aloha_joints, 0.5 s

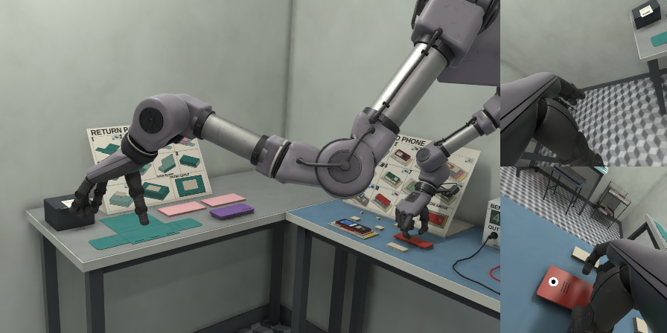R joints -49 39 100 85 -36 -83, 85 -368 19, -7 4 -100, 60 80 -1, 30, tips 15 16 109, 24 78 110, 5 44 74, -11 40 66, -27 38 59. L joints 22 23 86 23 -72 -2, 592 425 266, 0 0 -100, -100 0 0, 96, tips 15 12 123, 26 -105 124, 5 -106 125, -16 -106 122, -40 -102 103. Torso joints 730. Base. Camera 45 1195 607, 34 -91 -25, -93 -36 4
[0.388, 0.400, 1.502, 0.407, -1.249, -0.027, 1.00, 0.015, 0.012, 0.123, 0.026, -0.105, 0.124, 0.005, -0.106, 0.125, -0.016, -0.106, 0.122, -0.040, -0.102, 0.103, -0.853, 0.679, 1.740, 1.486, -0.628, -1.455, 0.31, 0.015, 0.016, 0.109, 0.024, 0.078, 0.110, 0.005, 0.044, 0.074, -0.011, 0.040, 0.066, -0.027, 0.038, 0.059, 0.730, 0.000, 0.000, 0.000]

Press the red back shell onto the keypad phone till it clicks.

[0.388, 0.400, 1.502, 0.407, -1.249, -0.027, 1.00, 0.015, 0.012, 0.123, 0.026, -0.105, 0.124, 0.005, -0.106, 0.125, -0.016, -0.106, 0.122, -0.040, -0.102, 0.103, -0.816, 0.647, 1.689, 1.490, -0.653, -1.495, 0.32, 0.015, 0.016, 0.109, 0.024, 0.077, 0.110, 0.005, 0.044, 0.074, -0.011, 0.040, 0.066, -0.027, 0.038, 0.059, 0.730, 0.000, 0.000, 0.000]
